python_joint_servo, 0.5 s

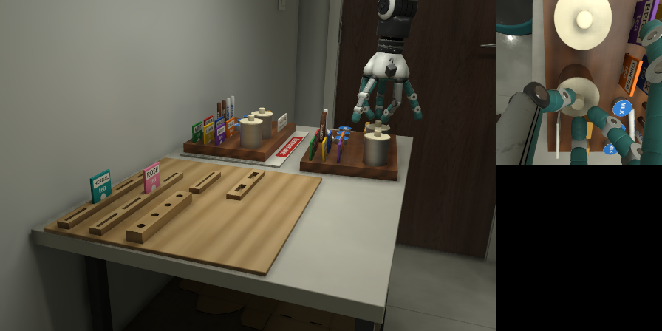R joints 43 25 124 7 30 -5, 388 -283 921, 6 3 -100, 71 -70 2, 21, tips 0 -20 147, 93 -30 143, 10 14 147, -11 15 147, -96 -31 142. Torso joints 731. Base. Camera 292 881 1174, 33 -88 -33, -93 -36 1
arm.servo_j([0.749, 0.445, 2.160, 0.127, 0.518, -0.081])
arm.gripper.move(0.021)
arm.move_thumb(0.000, -0.020, 0.147)
arm.move_index(0.093, -0.030, 0.143)
arm.move_middle(0.010, 0.014, 0.147)
arm.move_ring(-0.011, 0.015, 0.147)
arm.move_little(-0.096, -0.031, 0.142)
torso.move(0.731)
base.move(0.000, 0.000, 0.000)

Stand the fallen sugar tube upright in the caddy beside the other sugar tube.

arm.servo_j([0.750, 0.435, 2.159, 0.125, 0.530, -0.078])
arm.gripper.move(0.029)
arm.move_thumb(0.000, -0.023, 0.147)
arm.move_index(0.112, -0.036, 0.130)
arm.move_middle(0.014, 0.018, 0.147)
arm.move_ring(-0.013, 0.017, 0.147)
arm.move_little(-0.112, -0.036, 0.130)
